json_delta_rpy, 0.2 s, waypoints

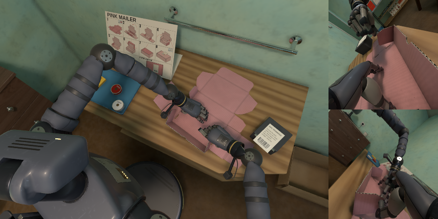R 459 -155 85, 17 50 -85, -6 87 49, 30, tips 15 16 107, 16 78 108, 6 44 74, -10 40 66, -21 39 60. L 527 -38 14, 16 -1 -99, -14 99 -3, 96, tips 15 16 121, 21 -100 126, 4 -105 125, -13 -107 122, -28 -104 102. Base. Camera 202 -248 945, 26 35 -90, 61 -78 -12

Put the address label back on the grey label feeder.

{"right": {"position": {"x": -0.3, "y": -33.2, "z": 4.2}, "rotation": {"roll": -1.6, "pitch": 1.1, "yaw": -1.4}, "thumb": {"thumb_x": 0.4, "thumb_y": 0.1, "thumb_z": 0.3}, "index": {"index_x": -0.4, "index_y": 0.0, "index_z": -0.1}, "middle": {"middle_x": 0.1, "middle_y": 0.1, "middle_z": 0.4}, "ring": {"ring_x": -0.1, "ring_y": 0.1, "ring_z": 0.2}, "little": {"little_x": -0.5, "little_y": 0.1, "little_z": 0.4}}, "left": {"position": {"x": -1.3, "y": 3.5, "z": -18.0}, "rotation": {"roll": 0.2, "pitch": 0.8, "yaw": -0.5}, "grip": 0.92, "thumb": {"thumb_x": 0.4, "thumb_y": -7.9, "thumb_z": 1.9}, "index": {"index_x": 1.5, "index_y": -1.5, "index_z": -1.0}, "middle": {"middle_x": -0.2, "middle_y": 0.1, "middle_z": 0.9}, "ring": {"ring_x": 0.3, "ring_y": 0.6, "ring_z": -0.2}, "little": {"little_x": 0.2, "little_y": 0.6, "little_z": 0.4}}}
